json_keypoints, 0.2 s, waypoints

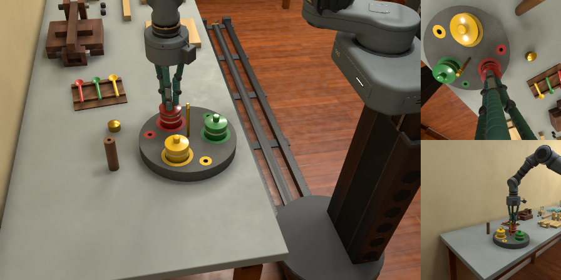R 597 -11 983, -1 0 -100, 96 27 -1, 16. Base. Camera 677 845 1647, -16 -72 -68, -98 19 3
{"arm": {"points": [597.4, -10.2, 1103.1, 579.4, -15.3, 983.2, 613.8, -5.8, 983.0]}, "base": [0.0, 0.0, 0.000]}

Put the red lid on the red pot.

{"arm": {"points": [597.3, -10.3, 1099.1, 587.0, -13.2, 979.2, 606.2, -7.9, 979.1]}}
